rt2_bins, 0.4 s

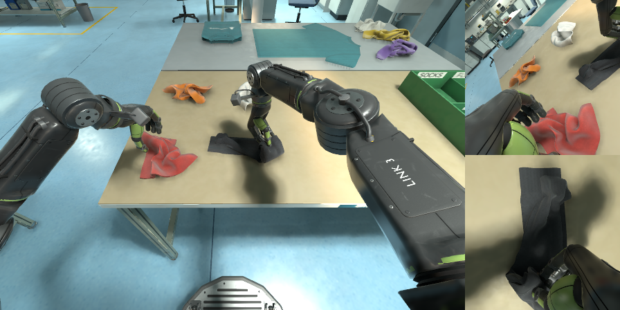R 558 -116 851, -56 -50 -67, 50 44 -75, 4, tips 17 39 123, 18 59 125, 4 57 125, -13 53 122, -28 55 110. L 483 229 947, 4 0 -100, -97 22 -4, 54, tips 15 -12 124, 21 -81 125, 4 -81 125, -13 -82 122, -28 -84 109. Base. Head 0 50. Camera 101 2 1334, 64 0 -77, 0 -100 0

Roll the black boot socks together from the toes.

0 132 133 121 131 126 149 255 128 128 128 128 128 128 128 128 128 128 128 128 128 128 128 128 128 128 128 128 128 109 128 128 128 128 128 128 128 128 128 128 128 128 128 128 128 128 128 128 128 128
